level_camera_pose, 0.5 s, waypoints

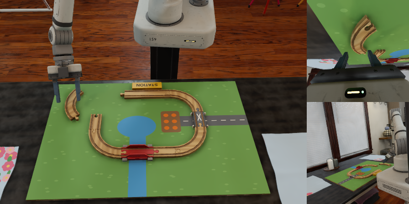R -306 777 733, 8 77 -63, 99 0 13, 60. Camera 828, 0 74 68, 100 0 0
R424694433508577437599500513060

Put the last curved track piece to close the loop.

R423696434508578437599500513060
